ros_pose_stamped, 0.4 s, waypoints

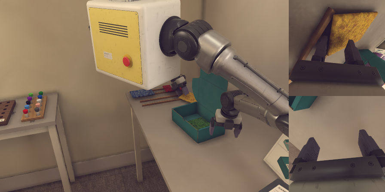R 250 -253 922, 7 20 -98, 64 -76 -10, 94. L 582 225 831, 3 -56 -83, 6 -82 56, 43. Base. Camera -615 -711 1565, 61 66 -44, 72 -69 -6
right_pose: {position: {x: 0.2501, y: -0.2525, z: 0.9219}, orientation: {x: -0.936, y: -0.337, z: -0.068, w: 0.080}}
right_gripper: {position: 0.0936}
left_pose: {position: {x: 0.5816, y: 0.2252, z: 0.8307}, orientation: {x: 0.955, y: 0.032, z: 0.007, w: 0.295}}
left_gripper: {position: 0.0429}
base: {forward: 0.0000, left: 0.0000, turn_left: 0.000}

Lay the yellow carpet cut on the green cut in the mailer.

right_pose: {position: {x: 0.2505, y: -0.2505, z: 0.9217}, orientation: {x: -0.936, y: -0.337, z: -0.068, w: 0.081}}
left_pose: {position: {x: 0.5829, y: 0.2163, z: 0.8243}, orientation: {x: 0.956, y: 0.032, z: 0.009, w: 0.293}}
base: {forward: -0.0002, left: -0.0001, turn_left: 0.000}
